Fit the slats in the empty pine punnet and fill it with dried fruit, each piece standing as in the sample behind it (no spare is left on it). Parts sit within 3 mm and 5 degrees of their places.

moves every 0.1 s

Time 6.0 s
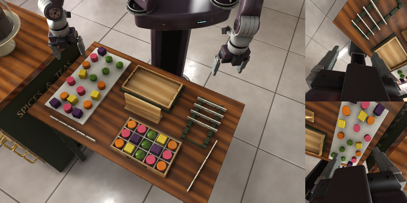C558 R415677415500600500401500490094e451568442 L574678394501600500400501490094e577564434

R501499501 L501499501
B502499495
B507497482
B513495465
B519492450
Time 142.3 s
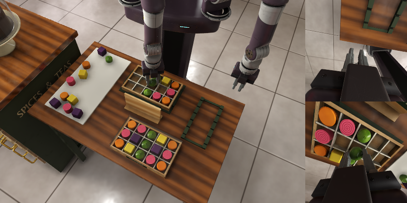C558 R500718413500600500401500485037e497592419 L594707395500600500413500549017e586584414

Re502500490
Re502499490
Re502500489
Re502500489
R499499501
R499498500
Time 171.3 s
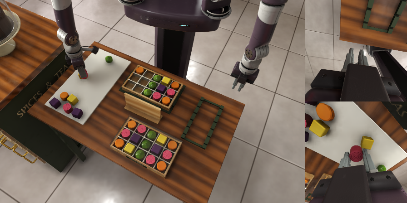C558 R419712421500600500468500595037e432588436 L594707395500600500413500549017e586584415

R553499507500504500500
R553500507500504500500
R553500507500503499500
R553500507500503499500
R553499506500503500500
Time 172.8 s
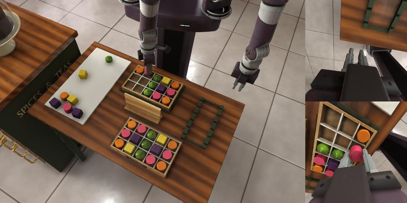C558 R494716430499600500486500599037e495590425 L594708395500600500413500549017e586584415

R501507500
hold
hold
hold
hold
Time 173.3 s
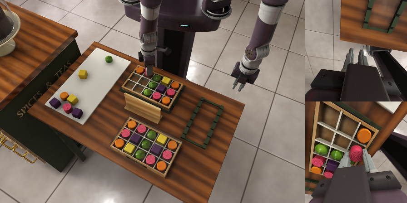C558 R495718430500600500486500599037e496592424 L594707395500600500413500549017e586584415

hold
R499499501
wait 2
R499504501
R499509501
R499511501
R500511501
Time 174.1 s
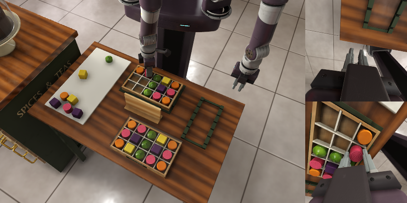C558 R494722430500600500486500599037e496595423 L594707395500600500413500549017e586584415

R500509501
R499507501
R499503501
hold
hold
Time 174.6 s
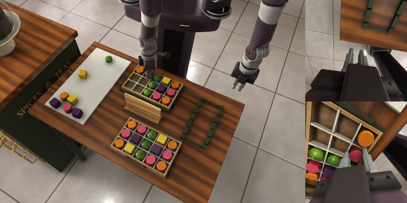C558 R495725430500600500486500599037e496599422 L594707395500600500413500549017e586584415

hold
R500500501500500500503
hold
R499495501
R499486501
R495480500
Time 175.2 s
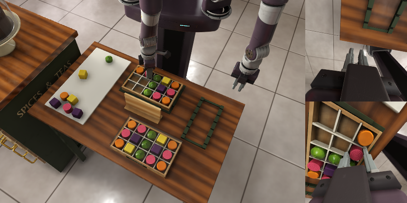C558 R495722429500600500486500599040e496596423 L594708395500600500413500549017e586584415

R489479498
R477484494
R462492489
R452498485500501500510
R449500484
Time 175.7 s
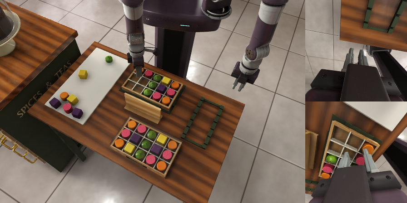C558 R480716425501600500486500599040e479589422 L594707395500600500413500549017e586584415

R448501484
R449501484
R449500484500501501500
R449499484
R449500484
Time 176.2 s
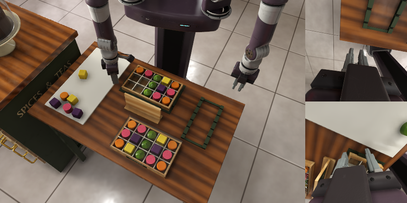C558 R453716416500600500487500599050e455590424 L594707395500600500413500549017e586584415

R447500483499501500500
R447500483
R447499484
R447500484
R448500484500501501500
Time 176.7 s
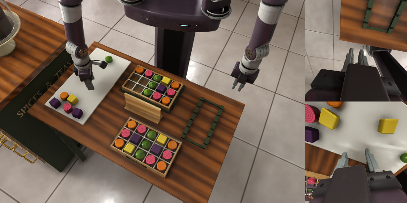C558 R427716407501600500488500599050e437594427 L594707395500600500413500549017e586584415

R449500484
R449500484
R452500485
R459501487
R470503491
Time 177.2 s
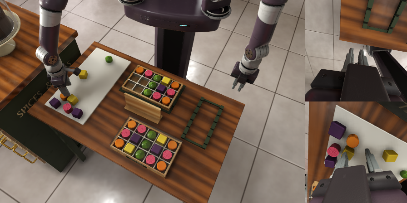C558 R399716398501600500489500599050e426604429 L594707395500600500413500549017e586584415

R482507495
R493507498
hold
hold
hold
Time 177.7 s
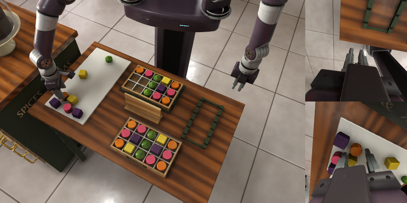C558 R394719396500600500489500599050e424608429 L594707395500600500413500549017e586584415

R500499501500501500500
R500500501
R500507500
R501513500
R501514500
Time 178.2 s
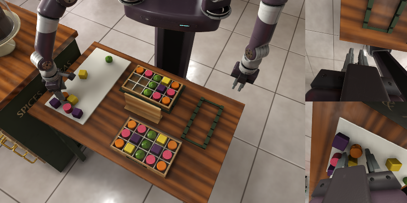C558 R394722396500600500490500599050e423611428 L594707395500600500413500549017e586584415

R501511501
hold
R501501501
hold
R501499501500499500486
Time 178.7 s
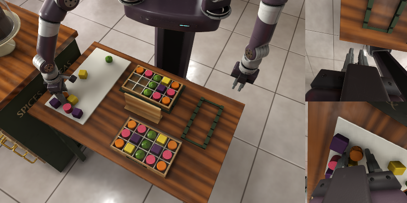C558 R394725396500600500489500599050e423614428 L594707395500600500413500549017e586584415

hold
R500499501
hold
hold
R501500501500500500497
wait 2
R500491501
R501481501
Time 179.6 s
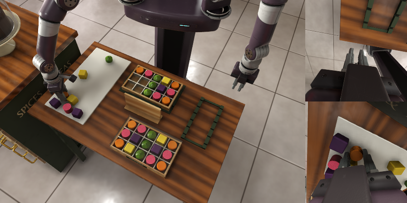C558 R394724396500600500489500599038e423613428 L594707395500600500413500549017e586584415

R501470500
R505465501
R516473504
R528485507500500500500
R540494509
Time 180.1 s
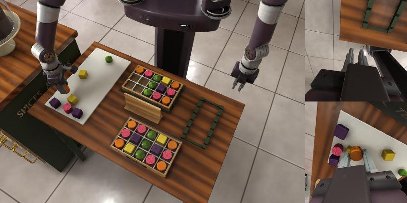C558 R401711398500600500489500599038e428599430 L594707395500600500413500549017e586584415

R549497511e525483499 Le500500499
R553498512500499500500
R555499512
R554499512500499499500
R553499513
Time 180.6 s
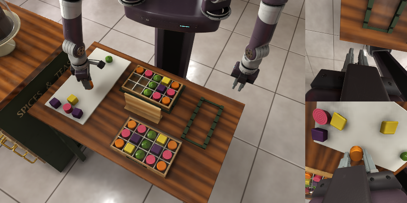C558 R429711404499600499487500599038e443590428 L594707395500600500413500549017e586584415

R553499513
R554499513500499499500
R554499512
R553499512
R550500512
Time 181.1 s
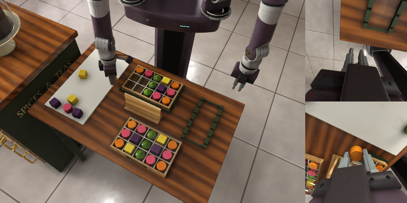C558 R457710410499600499487501599038e460586426 L594707395500600500413500549017e586584415

R544502510500499499500
R532509507
R519516504
R508516502
R502512500
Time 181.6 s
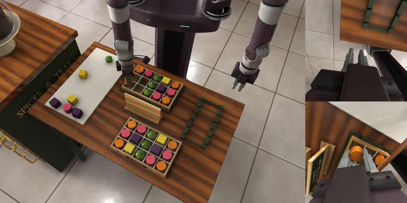C558 R472716414500600500486500599038e471590422 L594708395500600500413500549017e586584415

R500506500
R500501500500500500500
Re501501502
Re500501503
Re500501504
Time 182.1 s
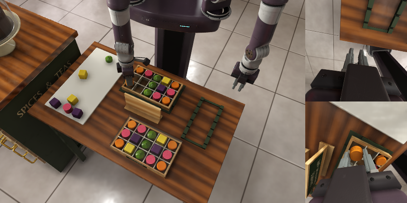C558 R472718413500600500486500599038e472592423 L594707395500600500413500549017e586584415

Re500501504
R500500501
R500504501
R500509501
R500512501
R500512501
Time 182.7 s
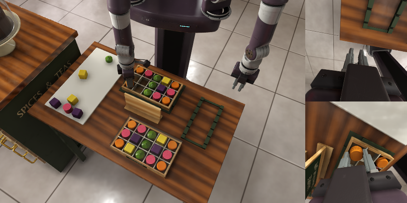C558 R472722413500600500486500599038e472596421 L594707395500600500413500549017e586584415

R500509501
R500506502
R499502501
R499500500
hold
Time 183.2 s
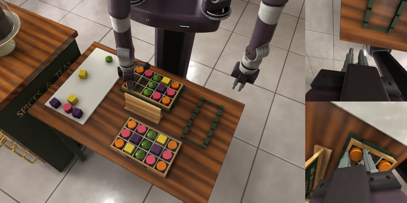C558 R472725413500600500486500599038e472599422 L594707395500600500413500549017e586584415

hold
R500500501500500500503
hold
R500494501
R500485501
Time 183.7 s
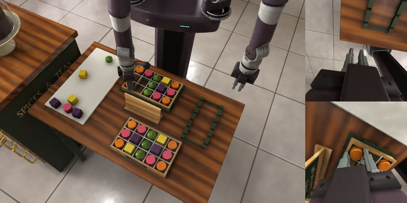C558 R472724413500600500486500599041e472598422 L594707395500600500413500549017e586584415

R495480502
R486480505500501500500
R473485508500502500500
R459494512500504500500
R450500515500505500506
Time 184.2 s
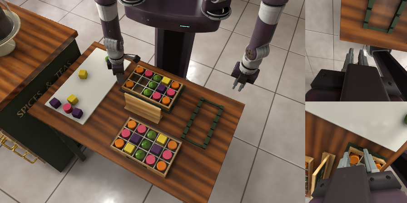C558 R459716417500600500490500599041e463590426 L594707395500600500413500549017e586584415

R445501516500506500500
R444500517500506500500
R444500516500506500500
R445500516500506500500
R444499515500506500500
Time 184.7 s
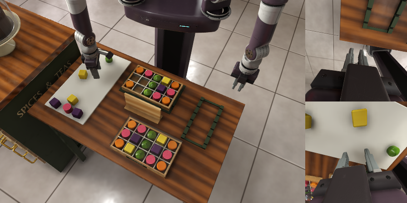C558 R430716425501600500501500600047e439591435 L594707395500600500413500549017e586584415

R448500515500505501500
R455501514500504501500
R466503510500503501500
R480506506501502501500
R491507504
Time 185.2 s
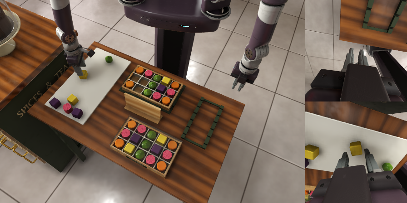C558 R412718429501600500507500600047e426594443 L594707395500600500413500549017e586584415

hold
hold
hold
hold
R500507500
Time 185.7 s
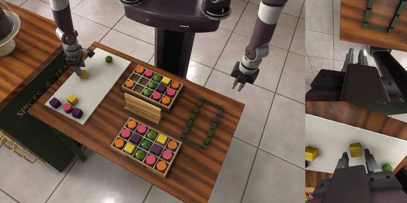C558 R411719430500600500507500600047e426595443 L594707395500600500413500549017e586584415

R500514500
R500514500
R501510501
R501506501
hold
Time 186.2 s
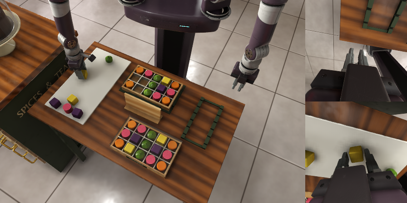C558 R411725429500600500507500600047e424601441 L594707395500600500413500549017e586584415

hold
R501499501499500500487
hold
hold
R500500501500500500497
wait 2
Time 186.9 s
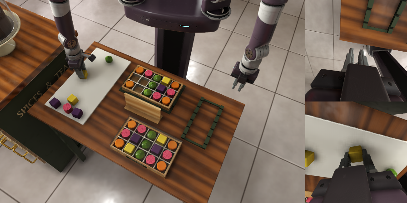C558 R411725429500600500507500600036e424601441 L594707395500600500413500549017e586584415

hold
hold
R501490501
R503480500500501500500
R512471497500502500500
R523469494500504500500
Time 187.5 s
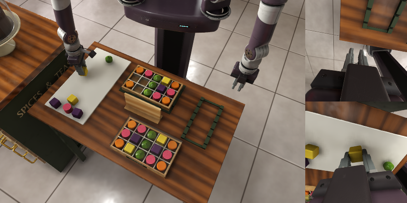C558 R415716428500600500509500600036e427594442 L594707395500600500413500549017e586584415

R538478489500507500500
R549490485500508500500
R553497484500509500500
R554499484500509499500
R555499484500509499500e540498483
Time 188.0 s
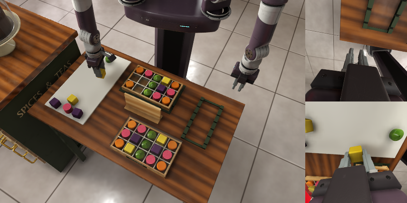C558 R441712420500600500525500597036e445587433 L594707395500600500413500549017e586584414

R556499485500509499500e542500484
R555499484500510499500e543500485
R555499484500510499500e544499487
R554499483500509500500e545500490
R553500484499509500500e543502493
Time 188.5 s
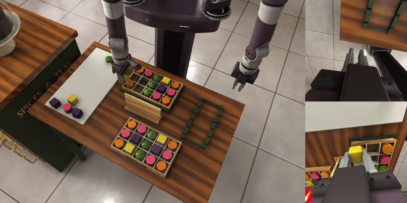C558 R466712413499600501540500592036e468587425 L594707395500600500413500549017e586584415

R547505487499508499500e537506493
R538510490500506499500e528512492
R523513494500504499500
R510513498
R503508500
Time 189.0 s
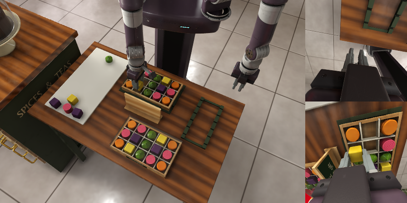C558 R483718408500600500548500587036e481592422 L594707395500600500413500549017e586584415

R500502501
hold
hold
R500504500
R500509500
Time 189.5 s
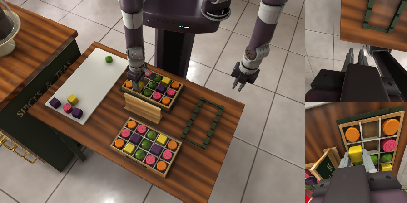C558 R483719408500600500548500587036e481593421 L594707395500600500413500549017e586584415

R499512501
R499511501
R500509501
R500506501
hold
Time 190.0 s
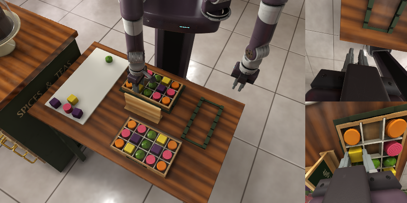C558 R483725408500600500548500587036e481599419 L594707395500600500413500549017e586584415

hold
hold
R499500501499500500503
hold
R500494501500500500500
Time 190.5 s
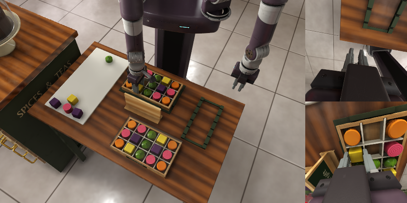C558 R483725408500600499548500587039e481599419 L594707395500600500413500549017e586584415

R500485501
R499474500500499500500
R497461500
R491459499500495500500
R483467496501490500500
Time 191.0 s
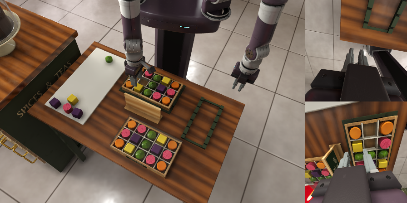C558 R480708407500600499543501590039e479585425 L594707395500600500413500549017e586584415

R475478492501486500500
R470489490500483500500
R467496490500481500506
R466499490501481500500
R467499490500481501500
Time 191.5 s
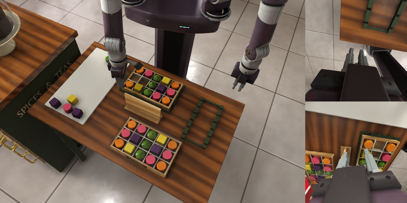C558 R464704401501600500512500599045e468582427 L594707395500600500413500549017e586584415

R467500491500481501500
R467500490500481501500
R466500489500481501500
R467500490500481500500
R467500490499481500500
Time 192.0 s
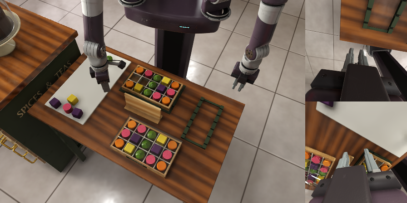C558 R447704395501600500477500597045e457585426 L594707395500600500413500549017e586584415

R467500490499481501500
R467499489500481501500
R468499490500481501500
R467500490500481501500
R468500490500482501500
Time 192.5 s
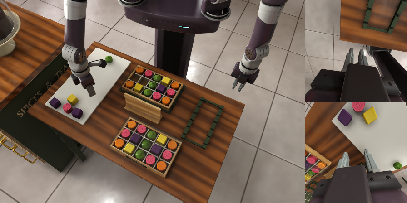C558 R429704389500600500444500583045e447590425 L594707395500600500413500549017e586584415

R467499490499482500500
R468499490499481500500
R468499490500481501500
R468500490500482501500
R468500490499482501500
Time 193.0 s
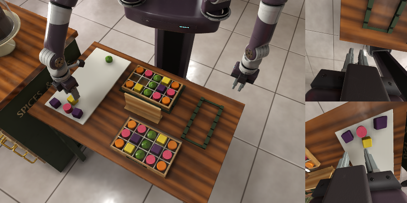C558 R412704383501600500419500559045e438597424 L594707395500600500413500549017e586584415

R471504491499483501500
R475510492500485500500
R482519495500489500500
R490529498499494501500
R496529499499498501500
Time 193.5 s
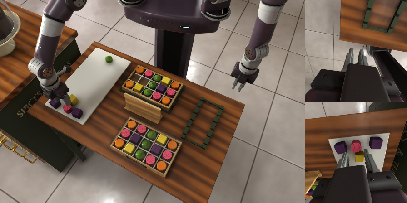C558 R401714379501600500408501540045e431610422 L594707395500600500413500549017e586584415

R500522500
R501512501
hold
hold
hold
hold
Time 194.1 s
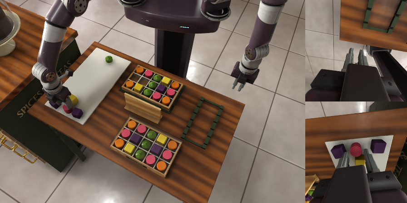C558 R401719379500600500409500541045e431615422 L594707395500600500413500549017e586584415

hold
R501499501
hold
R501499501
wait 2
R501504501
R501508501
R501511501
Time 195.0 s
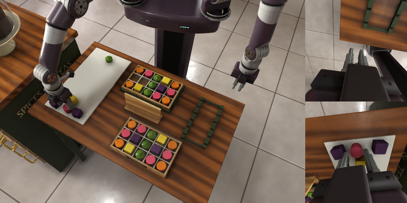C558 R402721379500600500409500541045e431617421 L594707395500600500413500549017e586584415

R500511500
R500509500
R500505501
R501502501
hold
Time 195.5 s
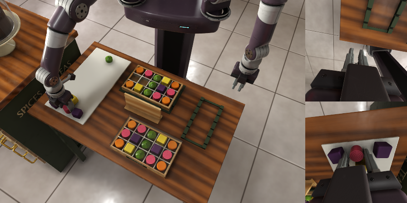C558 R402725379500600500409500541045e430621421 L594707395500600500413500549017e586584415

hold
R500499501500499500490
hold
R500500501500500500500
hold
R500500501500500500497
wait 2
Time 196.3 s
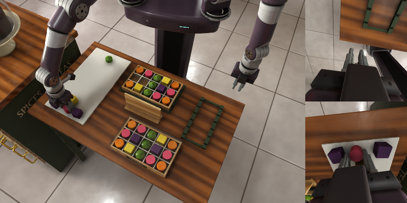C558 R402725379500600500408501540038e430621421 L594707395500600500413500549017e586584415

R500491501
R500482501
R501471501
R504466503
R513472508
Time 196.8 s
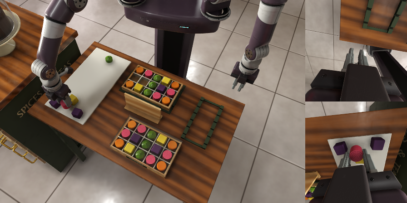C558 R403713380500600499408500540038e431611422 L594707395500600500413500549017e586584415

R524484514
R535493521
R543497525500499500500
R547498528
R547499529
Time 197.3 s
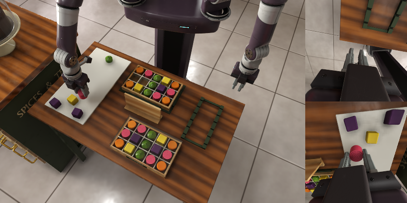C558 R423711392499600499408500539038e441596425 L594707395500600500413500549017e586584415

R547499529
R547499528501499499500
R547499528
R547499528
R547499529
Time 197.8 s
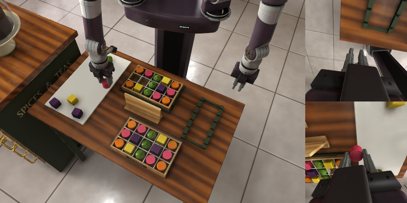C558 R448710407500600500408500538038e454588427 L594707395500600500413500549017e586584415

R547500529500499499500
R546500528
R546499527
R543499525501499500500
R537501523
